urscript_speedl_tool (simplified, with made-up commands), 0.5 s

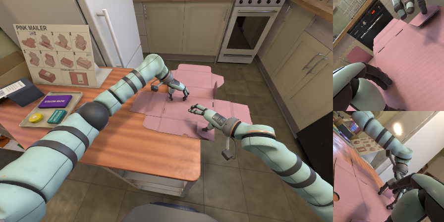R 110 415 278, -38 82 43, -54 -57 62, 81, tips 13 -5 104, 18 89 104, 4 89 105. L 40 448 430, 0 100 1, -100 0 2, 49, tips 14 -9 104, 18 -70 105, 3 -70 105. Base. Head 9 38. Camera 1263, -3 78 62, 100 4 0

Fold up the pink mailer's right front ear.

right: speedl(in_tool([0.023, -0.005, -0.013, 0.00, -0.02, 0.03]), a=5)
right: rq_move(31)
right: set_thumb([-0.002, 0.018, 0.004])
right: set_index([0.000, -0.008, 0.002])
right: set_middle([0.001, -0.008, 0.000])
left: speedl(in_tool([0.000, 0.000, 0.000, 0.00, 0.00, 0.00]), a=5)
left: rq_move(93)
left: set_thumb([0.000, 0.000, 0.000])
left: set_index([0.000, 0.000, 0.000])
left: set_middle([0.000, 0.000, 0.000])
set_base([0.000, 0.000, 0.000])
set_head([0.00, 0.00])
